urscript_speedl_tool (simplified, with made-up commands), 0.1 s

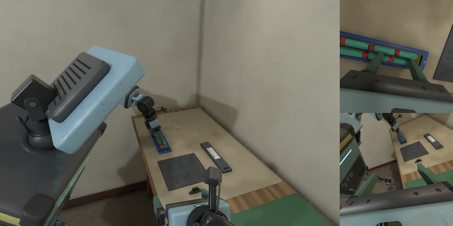R 19 376 303, -26 49 83, 96 10 24, 110. L -74 582 884, 28 96 4, 31 -5 -95, 70. Base. Camera 623, -1 44 90, 100 2 0

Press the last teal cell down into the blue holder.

right: speedl(in_tool([0.000, 0.000, 0.000, 0.00, 0.00, 0.00]), a=5)
right: rq_move(0)
left: speedl(in_tool([0.032, 0.032, -0.078, 0.00, 0.03, -0.03]), a=5)
left: rq_move(181)
set_base([0.000, 0.000, 0.00])
